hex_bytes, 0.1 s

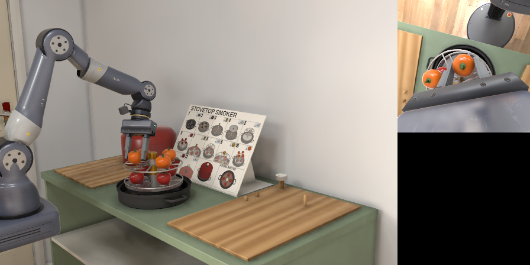R -223 403 1573, -12 91 -40, -95 1 31, 48. Base. Camera 562, -1 20 98, 100 3 0

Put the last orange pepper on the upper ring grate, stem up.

7F07FA82A80080080097B800800800
